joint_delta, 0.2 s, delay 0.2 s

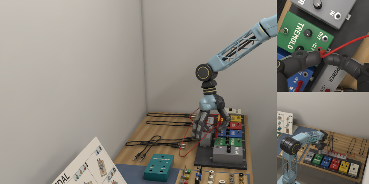R joints 9 14 6 114 8 64 -43, 559 3 95, -20 17 -97, 82 58 -7, 2, tips 0 -15 159, 30 95 176, 0 11 160, -30 95 176. Torso joints 320. Base. Camera 241 1500 722, 41 -87 -27, -91 -41 -5

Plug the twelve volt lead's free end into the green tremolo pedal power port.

R503502500499503506495498t500516490i500501500m500478485r500500500 B500500500
